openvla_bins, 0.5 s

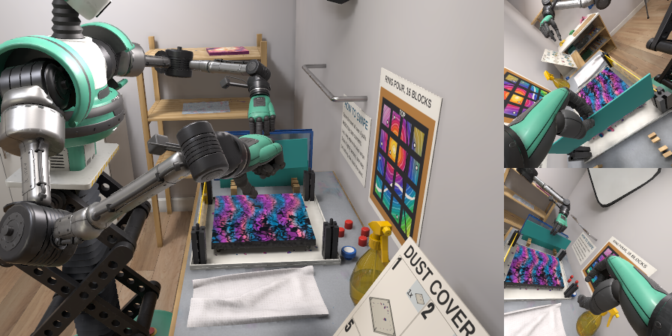R 11 25 753, 24 65 72, 40 -74 53, 17, tips 15 24 124, 16 69 126, 7 44 74, -10 40 66, -21 39 60. L 15 -71 1222, 6 94 32, 1 -33 95, 0, tips 15 -41 123, 22 -53 125, 6 -52 125, -10 -43 56, -22 -42 51. Base. Camera 613, -2 -92 -39

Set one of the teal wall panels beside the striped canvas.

128 128 128 128 128 128 45 128 128 128 128 128 128 128 128 128 128 128 128 128 128 128 126 135 131 128 128 129 0 128 128 128 128 128 128 128 128 128 128 128 128 128 128 128 128 128 128
